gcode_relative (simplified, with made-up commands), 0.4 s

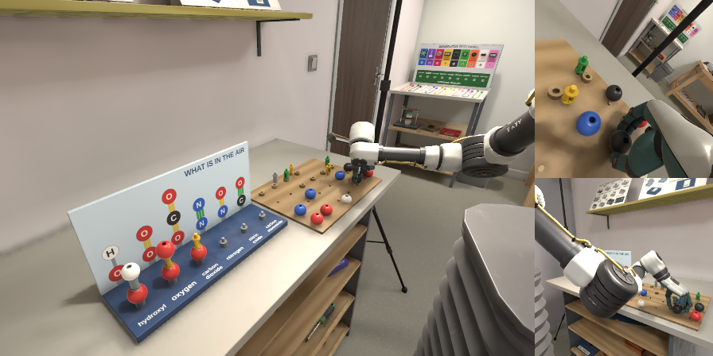R 332 -595 33, 0 0 -100, -17 -98 0, 32, tips 15 23 124, 24 70 125, 6 71 126, -10 40 65, -21 39 59. Base. Camera 338 391 520, 29 -84 -46, -95 -32 -2

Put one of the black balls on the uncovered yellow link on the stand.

G91 G1 X0.2 Y1.4 Z12.1 A0.0 B0.0 C0.0 S14.8
M100 (thumb) 1.6 17.1 -6.9
M100 (index) -1.3 -11.2 -2.9
M100 (middle) 0.4 -11.1 -4.0
M100 (ring) 0.0 0.0 -2.7
M100 (little) 0.9 -0.1 -2.0
